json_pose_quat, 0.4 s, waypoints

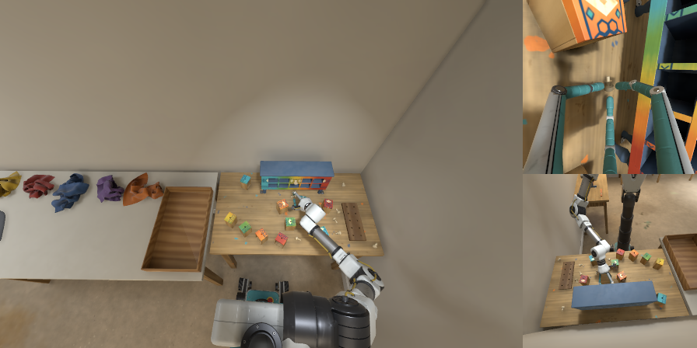R 668 -176 830, 66 25 -71, 74 -38 56, 26, tips 0 -20 199, 17 9 199, -16 10 199. Base. Camera 44 -4 2040, 54 5 -84, 8 -100 0
{"arm": {"position": [0.668, -0.176, 0.830], "rotation": [0.103, 0.743, 0.549, 0.368], "gripper": 0.026, "thumb": [0.000, -0.020, 0.199], "index": [0.017, 0.009, 0.199], "middle": [-0.016, 0.010, 0.199]}, "base": [0.000, 0.000, 0.000]}

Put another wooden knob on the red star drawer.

{"arm": {"position": [0.678, -0.170, 0.820], "rotation": [0.105, 0.744, 0.547, 0.368]}}
